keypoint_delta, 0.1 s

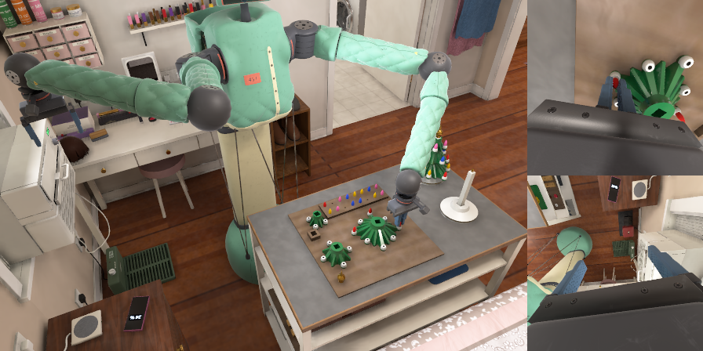R -666 583 932, 0 100 0, -88 0 -47, 110. L 430 1127 987, 0 100 0, -92 0 -38, 10. Base. Camera 1977, -6 65 76, 100 9 0

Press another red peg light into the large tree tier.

R500500500500500500500499500 L500514500510499505491499497 B500500500
